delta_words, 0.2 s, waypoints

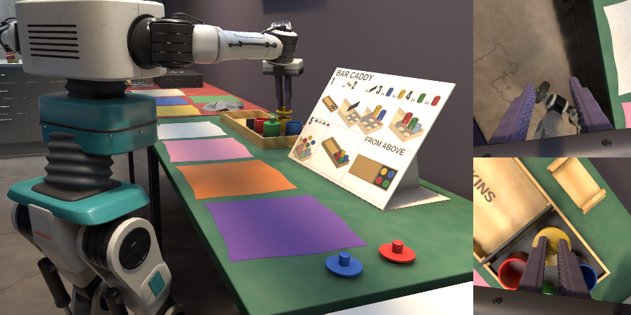R 170 247 1447, 10 98 18, 87 0 -49, 16. L -470 156 1503, 0 100 -1, 98 0 19, 50. Base. Camera 361, 0 29 96, 100 -1 0

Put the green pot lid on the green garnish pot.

R down 4 close 7 L right 0 B500500500
